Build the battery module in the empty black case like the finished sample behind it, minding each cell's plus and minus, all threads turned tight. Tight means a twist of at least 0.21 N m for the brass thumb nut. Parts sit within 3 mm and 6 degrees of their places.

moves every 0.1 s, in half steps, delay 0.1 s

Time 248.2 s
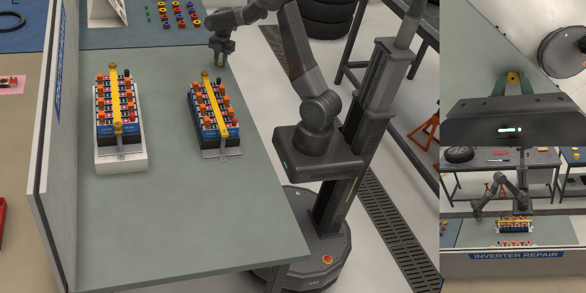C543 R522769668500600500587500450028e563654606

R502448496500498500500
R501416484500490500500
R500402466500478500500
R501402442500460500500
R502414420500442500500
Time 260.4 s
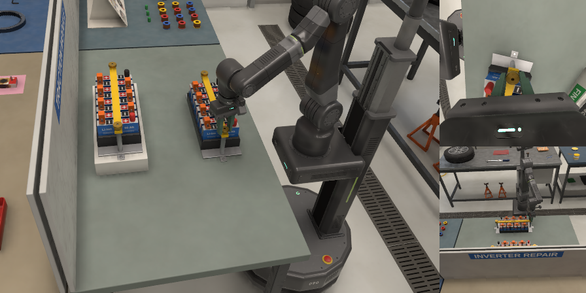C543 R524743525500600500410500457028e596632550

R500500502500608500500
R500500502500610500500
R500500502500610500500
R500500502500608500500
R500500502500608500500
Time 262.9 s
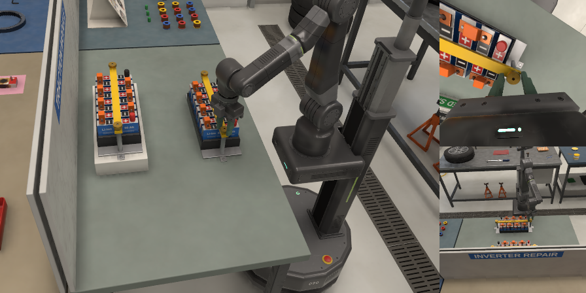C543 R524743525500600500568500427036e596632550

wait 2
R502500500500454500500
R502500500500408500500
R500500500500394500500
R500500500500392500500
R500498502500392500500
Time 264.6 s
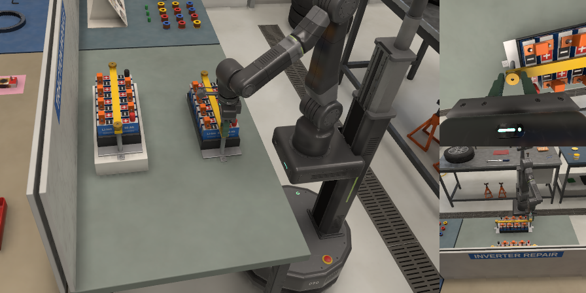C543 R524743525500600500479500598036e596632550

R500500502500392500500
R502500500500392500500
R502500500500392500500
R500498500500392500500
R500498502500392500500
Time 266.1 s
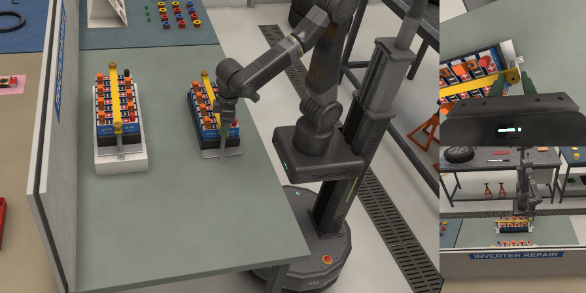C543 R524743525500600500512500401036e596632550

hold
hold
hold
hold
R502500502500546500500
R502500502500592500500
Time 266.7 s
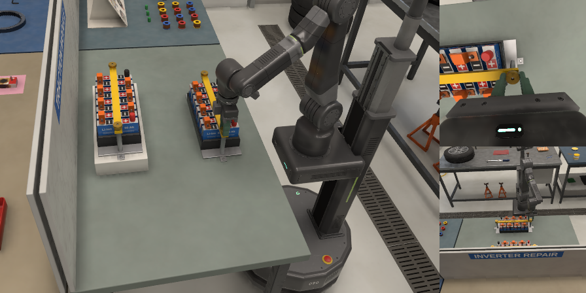C543 R524743525500600500519500402029e596632550

R502500502500608500500
R502500502500608500500
R502500502500608500500
R502500502500608500500
R500498502500608500500
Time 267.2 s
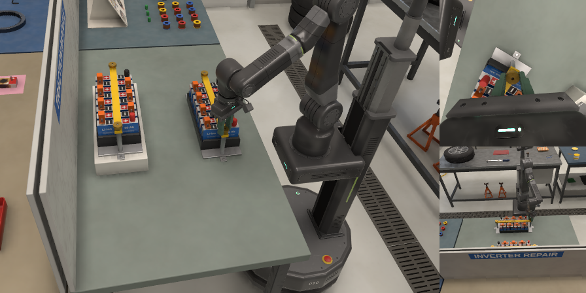C543 R524743525500600500427500432029e596632550

R500498502500608500500
R500498500500610500500
R500498500500610500500
R500498500500608500500
R500498500500608500500
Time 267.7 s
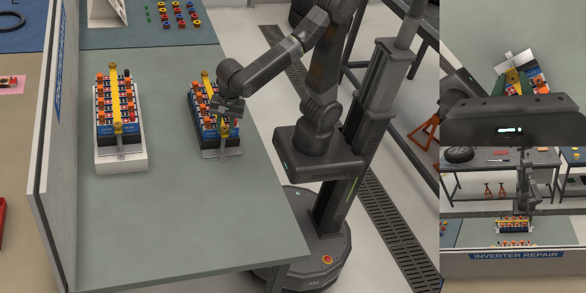C543 R524743525500600500404500527029e596632550

R500498500500608500500
R500498502500608500500
R500498502500608500500
R498498502500608500500
R498498502500610500500
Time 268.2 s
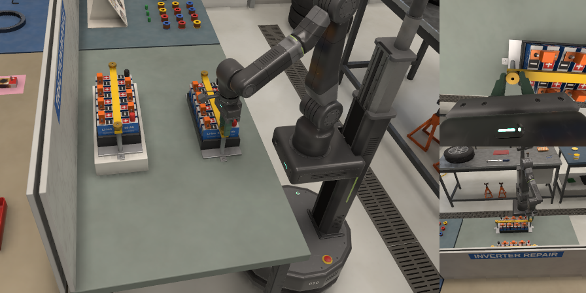C543 R524743525500600500473500596029e596632550

R498498502500610500500
R498498502500608500500
R498498502500608500500
R498498502500608500500
R500498502500608500500
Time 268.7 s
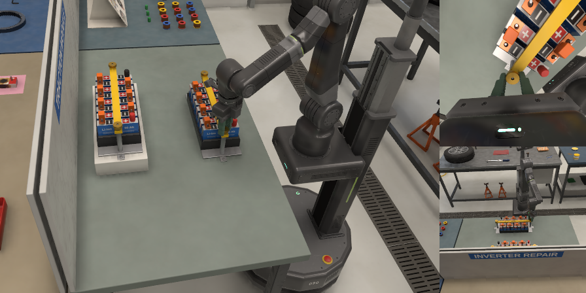C543 R524743525500600500568500573029e596632550

R500498502500608500500
R500498504500610500500
R500498504500610500500
R500498504500608500500
R500498504500608500500
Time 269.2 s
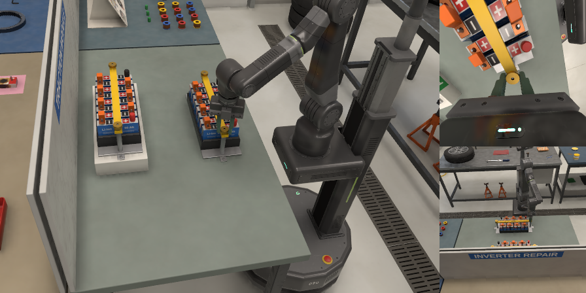C543 R524743524500600500598500479029e596632550

R500498504500602500510
R500498504500566500507
R500498504500526500500
hold
hold
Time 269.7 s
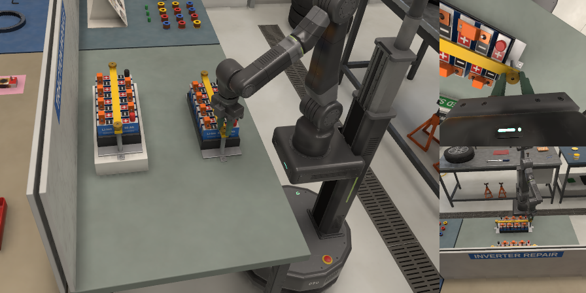C543 R524743525500600500568500427036e596632550

R502498500
hold
hold
hold
R500500502500454500500
R500500502500408500500
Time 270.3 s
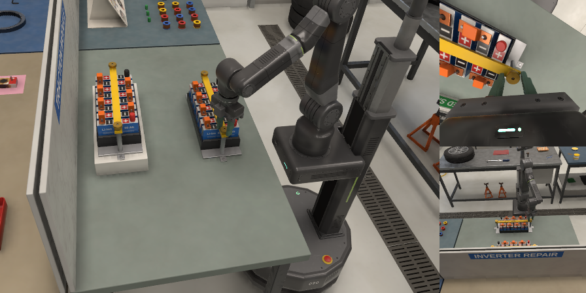C543 R524743525500600500568500427036e596632550

R502500500500394500500
R502500500500392500500
R500498502500392500500
R500498502500392500500
R502500500500392500500
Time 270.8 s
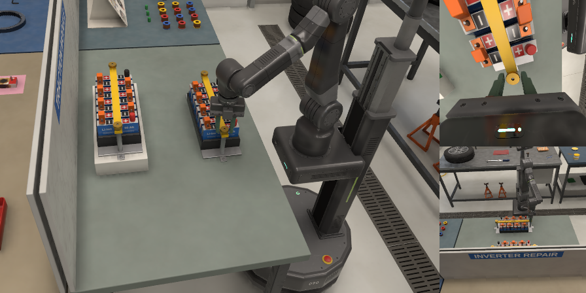C543 R524743525500600500599500513036e596632550

R502500500500392500500
R500500500500392500500
R500498502500392500500
R500498502500390500500
R502500500500390500500
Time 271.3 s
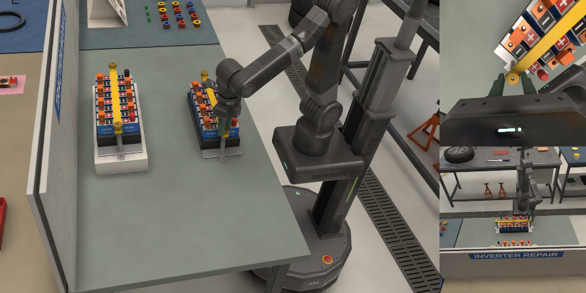C543 R524743525500600500541500591036e596632550

R502500500500392500500
R500500500500392500500
R500498502500392500500
R500500502500392500500
R502500500500392500500
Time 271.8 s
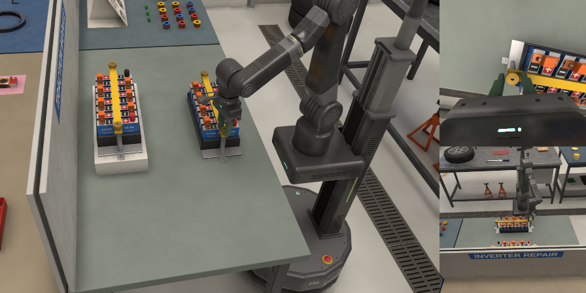C543 R524743525500600500442500582036e596632550

R502500500500392500500
R500498502500392500500
R500498502500392502500
R500500500500392502500
R502500500500392500500
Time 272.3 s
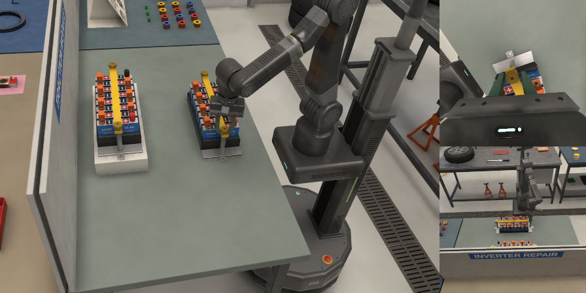C543 R524743525500600500400500494036e596632550

R502498500500392500500
R500498500500392500500
R500500502500390500500
R500500502500390500500
R502500500500392500500
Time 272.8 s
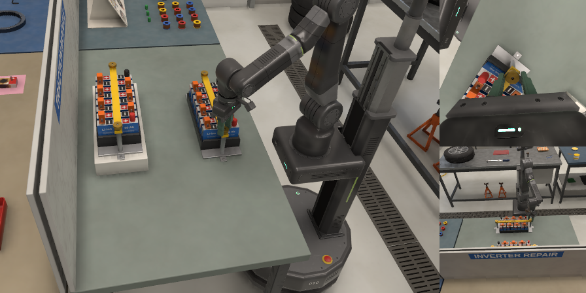C543 R524743525500600500454500411036e596632550

R502498500500400500464
R502500500500436500500
R500500502498474500500
hold
hold
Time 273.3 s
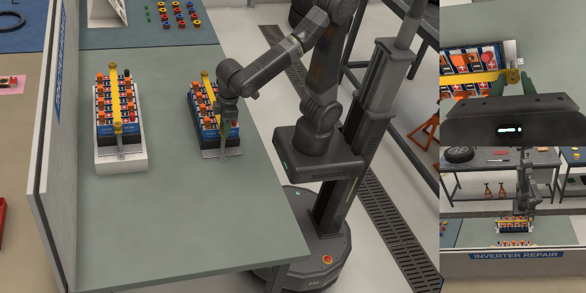C543 R524743525500600500523500403036e596632550

R500498502
hold
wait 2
R500498502502546500500
R500498502502592500500
R500498502502606500500
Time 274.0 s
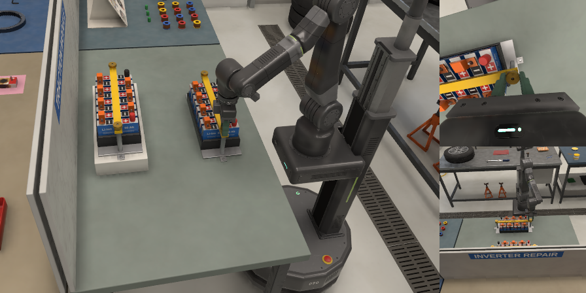C543 R524743525500600499499499400029e596632550

R500498502500608500500
R500498502500608500500
R500498502502608500500
R500498502502610500500
R500498502500610500500
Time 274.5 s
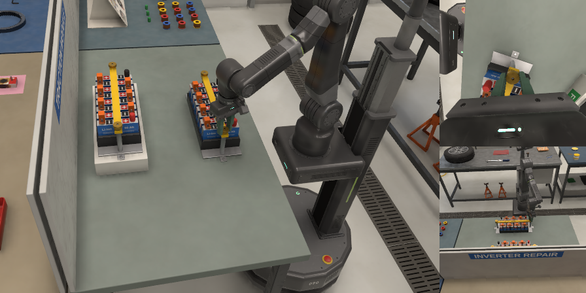C543 R524743525500600500414500448029e596632550

R500498502500608500500
R500498502500608500500
R500498502500608500500
R500498502500608500500
R500498502500608500500
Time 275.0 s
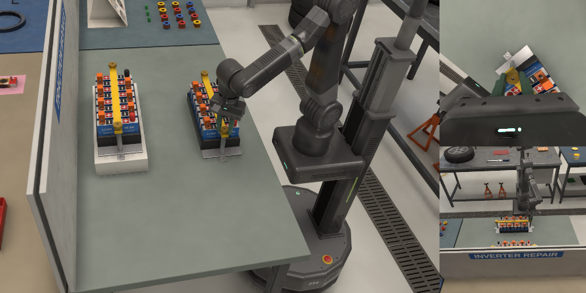C543 R524743525500600500411500546029e596632550

R500498502500610500500
R500498502500610500500
R500498502500608500500
R500498502500608500500
R500498502500608500500
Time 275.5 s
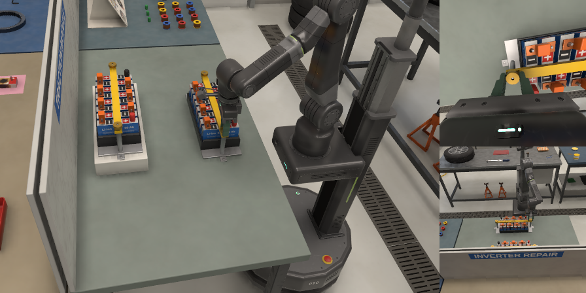C543 R524743525500600500494500600029e596632550

R500498502500608500500
R500498502500610500500
R500496502498610500500
R500496502498608500500
R500496502500608500500
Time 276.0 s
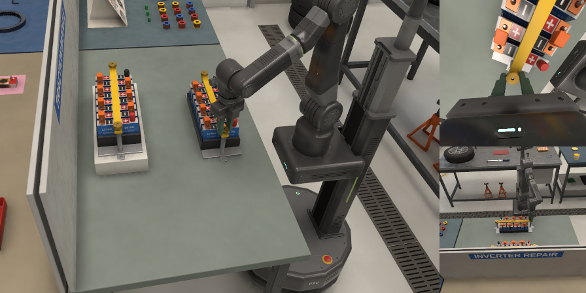C543 R524743525500600500582500557029e596632550

R500496502500608500500
R500496502500608500500
R500496502500610500500
R500496502500610500500
R500496502500602500510
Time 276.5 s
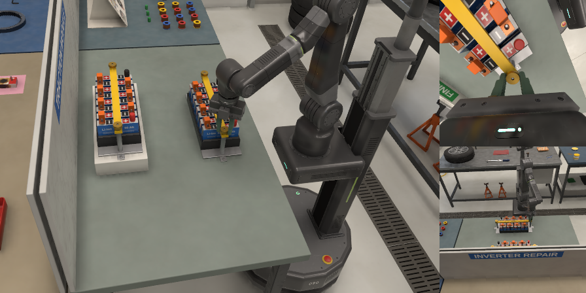C543 R524743525500600500591500459029e596632550

R500496502500564500507
R500496502500526500500
hold
hold
hold
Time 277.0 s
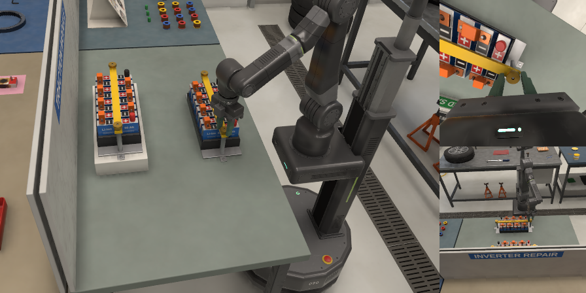C543 R524743525500600500568500426036e596632550

hold
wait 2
R502500502500456500500
R502500502500410500500
R500500500500394500500
R500500500500394500500
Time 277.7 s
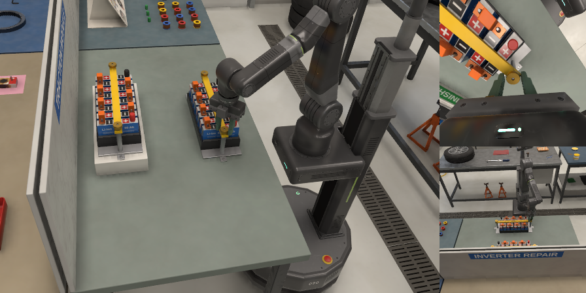C543 R524743525500600500592500461036e596632550

R502498500500394500500
R502498502500394500500
R500500502500394500500
R500500500500394500500
R500498500500394500500
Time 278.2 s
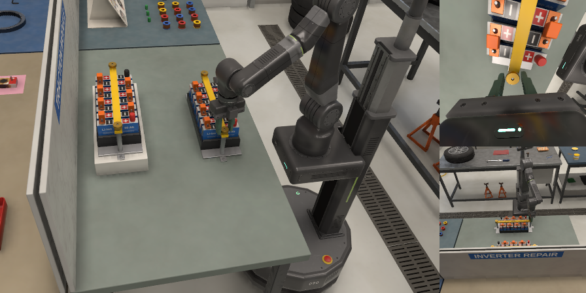C543 R524743525500600500582500557036e596632550

R502498502500394500500
R502500502500394500500
R500500500500394500500
R500500500500394500500
R502500500500394500500
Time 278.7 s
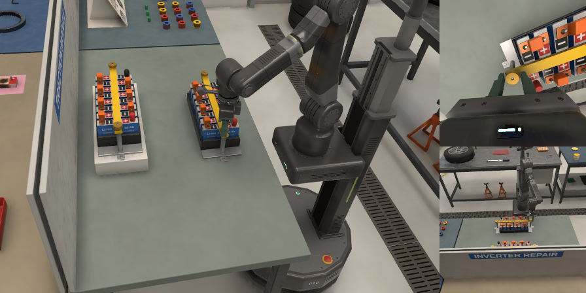C543 R524743525500600500496500600036e596632550

R502498502500394500500
R500498502500394500500
R500500500500394500500
R500500500500394500500
R502500500500394500500
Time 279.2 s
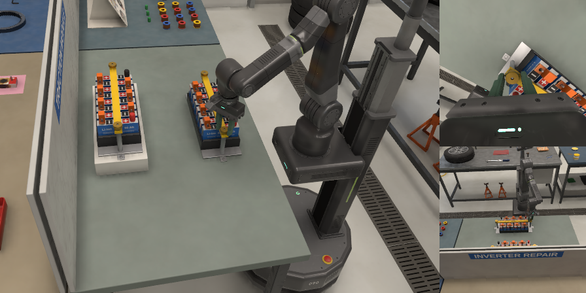C543 R524743525500600500413500550036e596632550

R502498502500394500500
R500498502500394500500
R500500500498394500500
R500500500498394500500
R502500502500394502500
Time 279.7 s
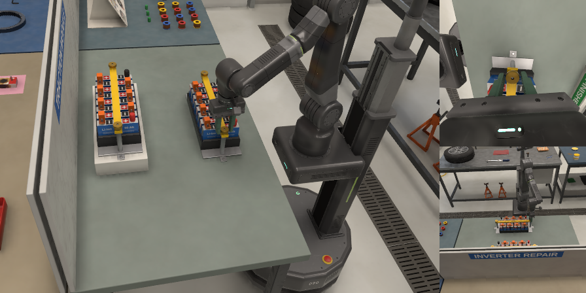C543 R524743525500600500411500454036e596632550

R502498502500394502500
R502498500500402500464
R500500500500438500500
R500500500500476500500
R500498500500494500500
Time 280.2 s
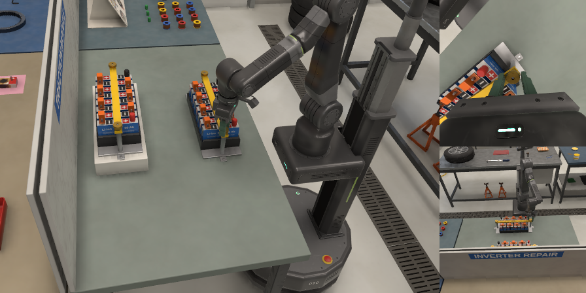C543 R524743525500600500469500405031e596632550

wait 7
R502496502
hold
hold
R502496502500546500500
R502496502500590500500
R502496502500606500500
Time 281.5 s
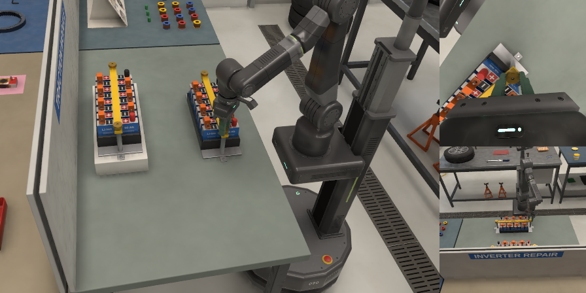C543 R524743525500600500449500414029e596632550

R502496502500608500500
R502496502500608500500
R502496502500608500500
R500496500500608500500
R500496500500608500500
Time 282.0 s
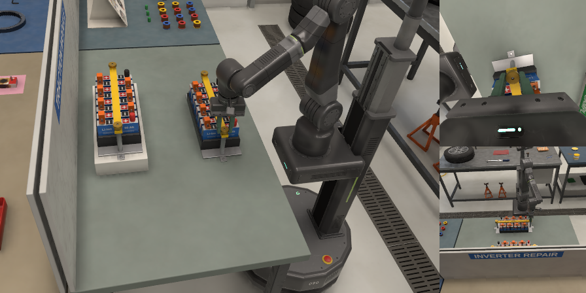C543 R524743525500600500400500498029e596632550

R500496500500608500500
R500496502500608500500
R500496502500608500500
R500496502500608500500
R500496502500608500500
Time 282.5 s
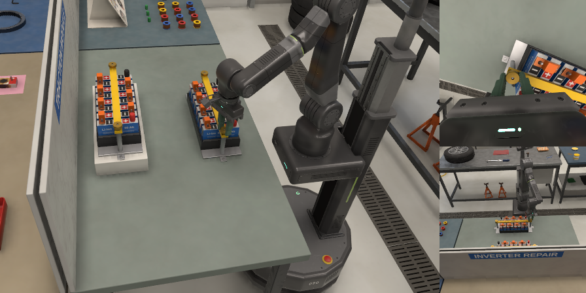C543 R524743525500600500445500584029e596632550

R500496502500608500500
R500496502500608500500
R500496502500608500500
R500496502500608500500
R500496502500606500500
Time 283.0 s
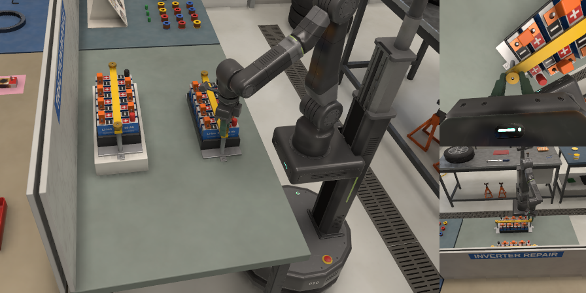C543 R524743525500600500542500591029e596632550

R500496502500592500500
R500496502500574500500
R500496502500558500500
R500496502500546500500
R500496502500538500500
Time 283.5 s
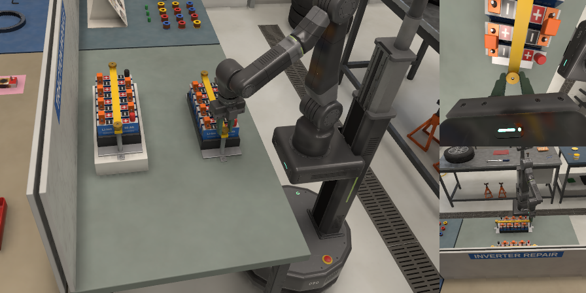C543 R524743525500600500591500541029e596632550

R500496504500532500500
R500496504500518500500
hold
hold
R500496502500536500500
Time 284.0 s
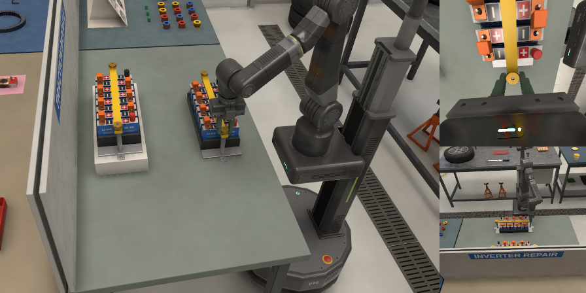C543 R524743525500600500597500525029e596632550

R500496502500562500500
R500496502500546500500
hold
hold
hold
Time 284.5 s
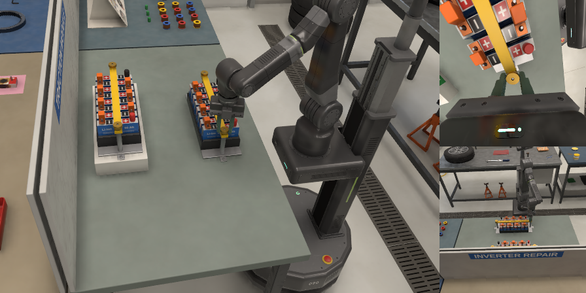C543 R524743525500600500600500495028e596632550

R500496500500522500500
R500496500500540500500
R500498500500530500500
hold
hold
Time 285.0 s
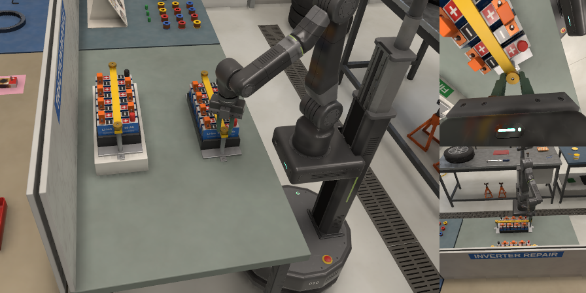C543 R524743525501600500597499477028e596632550

R500498500500536502500
R500498500500564502500
R500498500500548500500
hold
hold
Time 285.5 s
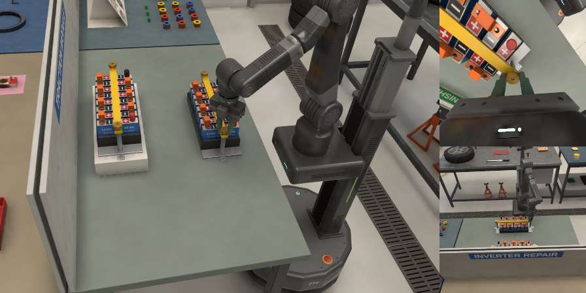C543 R524743525500600500586500450028e596632550

hold
R500498502500502500510
R500498502500502500508
hold
hold
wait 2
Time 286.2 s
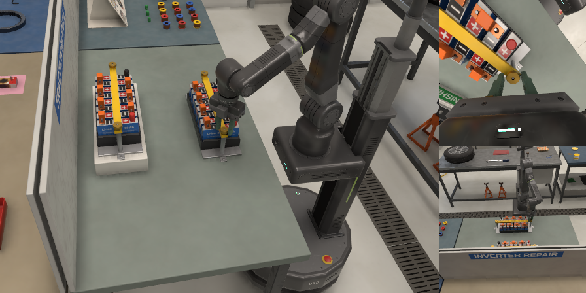C543 R524743525500600500586500449036e596632550

R502488500
R502470500
R502446500
R500424502
R500408502
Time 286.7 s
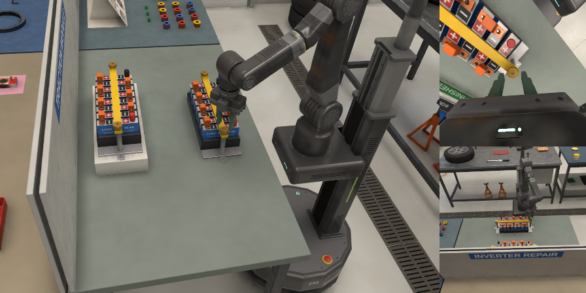C543 R524734525500600500586500449036e599631552

R502402500
R502412500
R500434500500500500500
R500460500
R500484502
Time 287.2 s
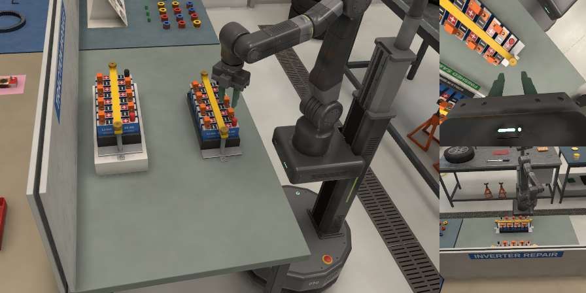C543 R524712525500600500586500449036e607630557

hold
R500500500
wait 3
R500502500
hold
hold
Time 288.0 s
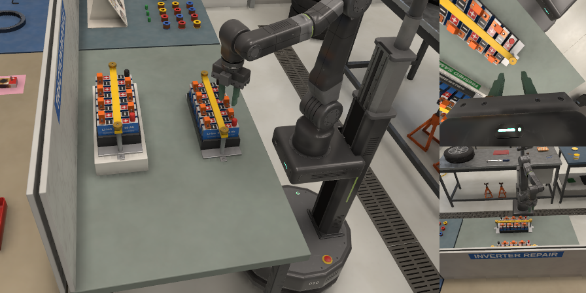C543 R524711525500600500586500449036e608630557

hold
hold
hold
hold
hold
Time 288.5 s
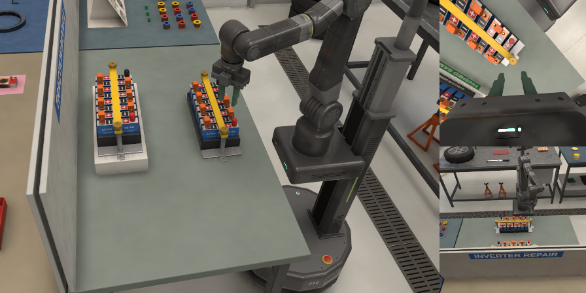C543 R524711525500600500586500449036e608630557

hold
hold
hold
hold
hold
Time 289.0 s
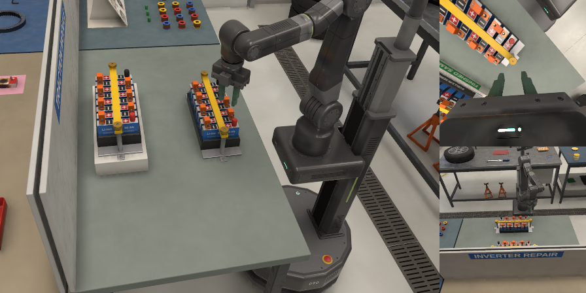C543 R524711525500600500586500449036e608630557

done
